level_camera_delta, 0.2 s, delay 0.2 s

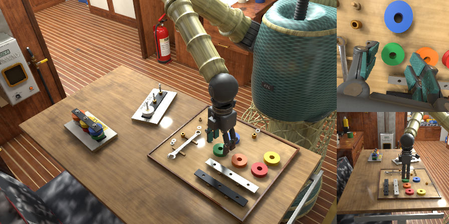R 115 745 703, 0 100 0, 61 0 -79, 64. Camera 1653, -6 64 76, 100 9 0

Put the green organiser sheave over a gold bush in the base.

R500523500500500500500
